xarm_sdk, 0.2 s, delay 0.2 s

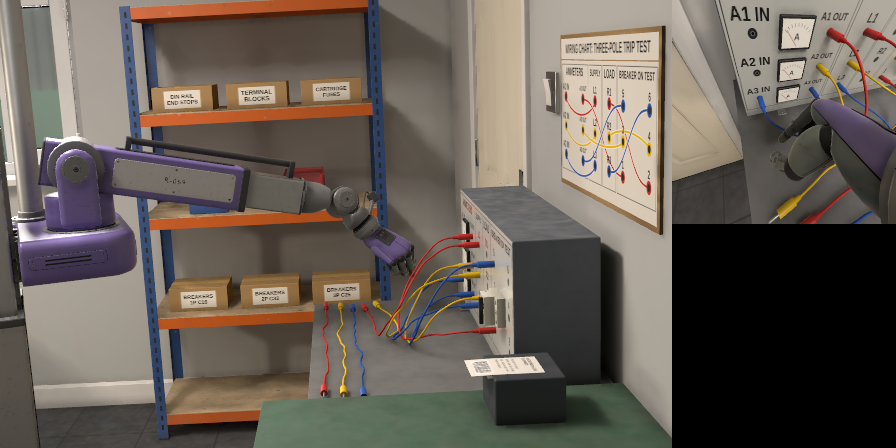R 767 -54 887, 37 35 -86, 52 -84 -12, 3, tips 16 32 121, 16 63 122, 6 36 86, -9 31 78, -19 32 70. Base. Camera -71 -1974 1391, 32 93 -18, 94 -34 -5
arm.set_servo_cartesian([767.1, -53.6, 886.9, -172.3, -29.9, 28.0])
arm.set_gripper_position(26)
arm.move_thumb(15.5, 31.8, 121.4)
arm.move_index(15.8, 63.4, 122.4)
arm.move_middle(6.3, 36.1, 86.4)
arm.move_ring(-8.8, 31.3, 78.2)
arm.move_little(-18.6, 32.2, 70.4)
base.move(0.0, 0.0, 0.0)

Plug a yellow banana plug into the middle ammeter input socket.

arm.set_servo_cartesian([726.2, -53.5, 863.7, -174.5, -30.3, 54.1])
arm.set_gripper_position(48)
arm.move_thumb(15.5, 30.2, 122.1)
arm.move_index(15.4, 65.1, 122.7)
arm.move_middle(6.3, 35.8, 86.5)
arm.move_ring(-8.9, 31.2, 78.1)
arm.move_little(-18.2, 32.8, 71.2)
